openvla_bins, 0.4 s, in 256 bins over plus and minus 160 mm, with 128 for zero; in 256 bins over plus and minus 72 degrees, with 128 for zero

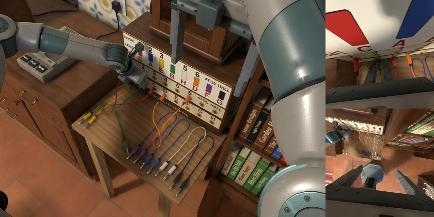R 84 -71 524, -3 62 79, 80 49 -35, 128. L -89 -100 1144, 24 27 93, 80 49 -35, 19. Base. Camera 917, 3 -61 -79

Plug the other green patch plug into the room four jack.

127 128 127 128 128 128 255 124 124 112 128 128 128 39 128 128 128
